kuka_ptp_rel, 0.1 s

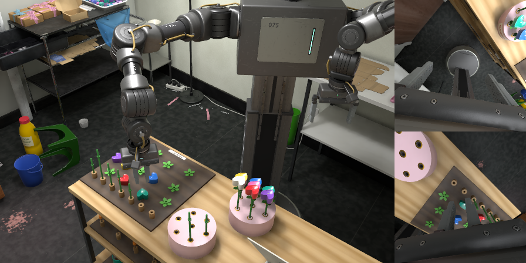R joints 97 49 -118 78 -69 9 -80, 554 -473 184, 0 -1 -100, 32 -95 1, 22. L joints 128 14 -120 136 -51 12 -153, 365 132 320, 0 0 -100, 0 -100 0, 110. Torso joints 890. Camera 1430 -232 1043, -80 -6 -60, -7 100 0

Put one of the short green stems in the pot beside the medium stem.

R: PTP_REL {A1 -1.40, A2 2.09, A3 -0.18, A4 0.09, A5 1.67, A6 -0.48, A7 -0.92}
L: PTP_REL {A1 -0.02, A2 0.19, A3 -0.09, A4 0.03, A5 -0.01, A6 -0.05, A7 -0.18}
